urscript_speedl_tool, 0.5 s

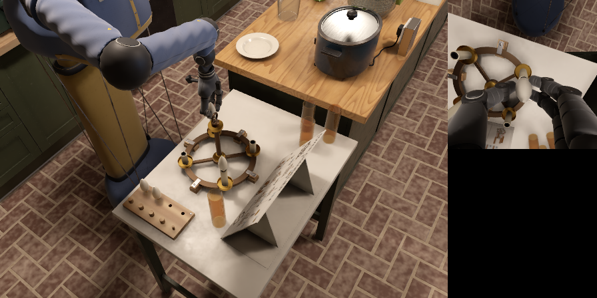R -121 1091 1117, 0 100 0, 37 0 93, 21, tips 0 -23 177, 15 22 178, -15 20 178. Base. Camera 1255, -5 77 64, 100 7 0

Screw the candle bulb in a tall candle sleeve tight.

speedl(in_tool([0.004, 0.000, 0.001, 0.00, 0.00, 1.82]), a=5)
rq_move(244)
set_thumb([0.000, 0.000, 0.000])
set_index([0.000, 0.000, 0.000])
set_middle([0.000, 0.000, 0.000])
set_base([0.000, 0.000, 0.000])
